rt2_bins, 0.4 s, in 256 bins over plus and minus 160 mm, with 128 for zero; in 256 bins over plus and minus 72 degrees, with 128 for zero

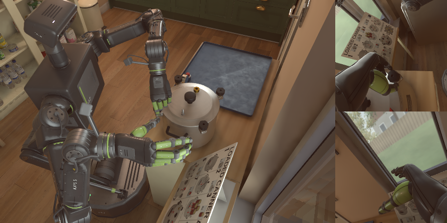R 476 -341 412, 69 68 -25, 72 -66 20, 96, tips 15 -12 123, 21 106 124, 4 106 125, -13 107 122, -28 104 102. L 394 -83 196, 1 0 -100, -20 98 0, 26, tips 15 -18 124, 14 -75 125, 7 -43 71, -10 -41 62, -22 -39 56. Base. Camera 525 -684 898, -10 64 -77, 99 10 -4

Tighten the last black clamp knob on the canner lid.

0 128 128 128 128 128 128 0 128 128 128 128 128 128 128 128 128 128 128 128 128 128 128 128 127 129 128 128 200 186 128 128 128 128 128 128 128 128 129 128 128 129 128 128 129 128 128 128
